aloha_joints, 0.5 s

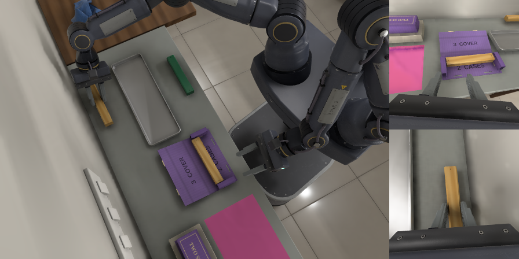R joints 50 67 60 45 -46 73 -97, 628 -443 37, 27 38 -88, 96 -20 21, 27. L joints -73 56 -51 142 -14 -43 33, 405 28 73, 70 -30 -64, -39 -92 0, 52. Torso joints 530. Base. Camera 678 135 1021, -22 -28 -93, -78 62 0
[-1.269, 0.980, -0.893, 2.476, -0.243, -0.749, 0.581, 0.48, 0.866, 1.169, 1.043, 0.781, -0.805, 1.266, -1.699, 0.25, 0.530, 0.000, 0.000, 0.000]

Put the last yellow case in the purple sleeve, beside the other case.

[-1.268, 0.980, -0.892, 2.477, -0.243, -0.751, 0.581, 0.48, 0.863, 1.138, 1.047, 0.789, -0.793, 1.287, -1.685, 0.19, 0.530, 0.000, 0.000, 0.000]
